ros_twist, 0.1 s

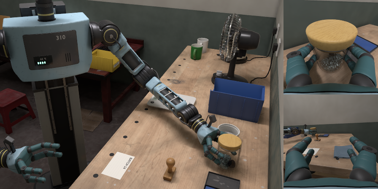R 490 -86 920, 56 82 9, 83 -56 -4, 93, tips 19 -55 131, 19 54 131, -19 54 131, -19 -55 131. L 605 517 852, 94 22 -27, 23 -97 0, 70, tips 19 42 131, 19 -44 131, -19 -44 131, -19 43 131. Camera 1196 -66 1527, -81 33 -49, 38 93 1

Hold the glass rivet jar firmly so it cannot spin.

right_twist: {linear: {x: -0.014, y: 0.101, z: 0.063}, angular: {x: 0.09, y: 0.66, z: -0.21}}
right_gripper: {position: 0.094}
right_thumb: {thumb_x: 0.000, thumb_y: 0.000, thumb_z: 0.000}
right_index: {index_x: 0.000, index_y: 0.000, index_z: 0.000}
right_middle: {middle_x: 0.000, middle_y: 0.000, middle_z: 0.000}
right_ring: {ring_x: 0.000, ring_y: 0.000, ring_z: 0.000}
left_twist: {linear: {x: -0.039, y: -0.104, z: 0.139}, angular: {x: 0.18, y: -0.09, z: -0.30}}
left_gripper: {position: 0.056}
left_thumb: {thumb_x: 0.000, thumb_y: 0.000, thumb_z: 0.000}
left_index: {index_x: 0.000, index_y: 0.000, index_z: 0.000}
left_middle: {middle_x: 0.000, middle_y: 0.000, middle_z: 0.000}
left_ring: {ring_x: 0.000, ring_y: 0.000, ring_z: 0.000}
